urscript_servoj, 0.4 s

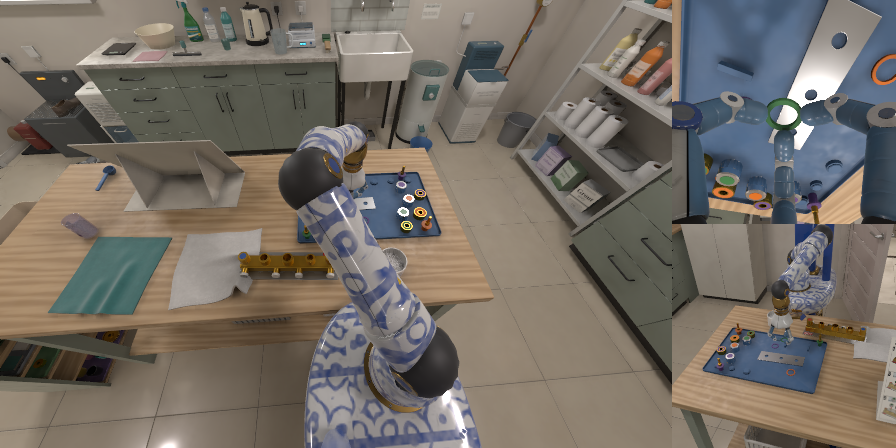R joints -43 50 -57 92 47 63 -18, 566 60 962, 1 0 -100, 99 -13 1, 25, tips 0 -24 133, 20 12 132, -13 8 132. Torso joints 573. Base. Head -4 54. Camera 13 146 1588, 59 -4 -81, -7 -100 0
servoj([-0.7572, 0.8782, -0.9920, 1.6018, 0.8122, 1.1036, -0.3133])
rq_move(209)
set_thumb([0.000, -0.024, 0.133])
set_index([0.020, 0.012, 0.132])
set_middle([-0.013, 0.008, 0.132])
set_torso([0.573])
set_base([0.000, 0.000, 0.0000])
set_head([-0.0698, 0.9432])

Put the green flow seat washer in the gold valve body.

servoj([-1.0445, 0.6476, -0.9741, 1.9306, 0.6748, 0.9305, -0.6572])
rq_move(236)
set_thumb([0.000, -0.019, 0.131])
set_index([0.015, 0.008, 0.129])
set_middle([-0.009, 0.005, 0.129])
set_base([0.000, 0.000, 0.0001])
